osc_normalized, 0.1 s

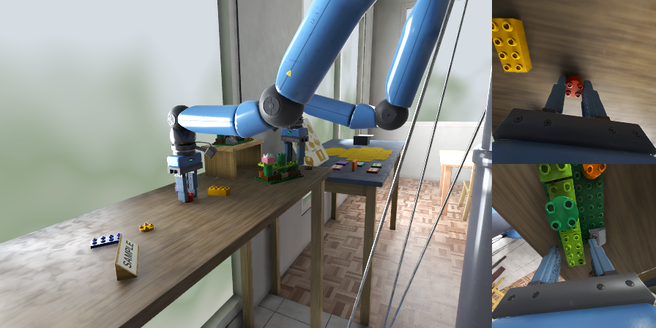R 476 -162 969, 0 0 -100, 97 -25 0, 50. L 591 255 930, 0 0 -100, -13 99 0, 30. Base. Camera -88 787 1198, 63 -75 -21, -77 -64 -4

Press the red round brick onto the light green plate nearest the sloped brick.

[0.001, -0.003, 0.031, 0.000, 0.000, 0.000, -0.06, -0.002, -0.004, 0.037, 0.000, 0.000, 0.000, 0.99, 0.000, 0.000, 0.000]
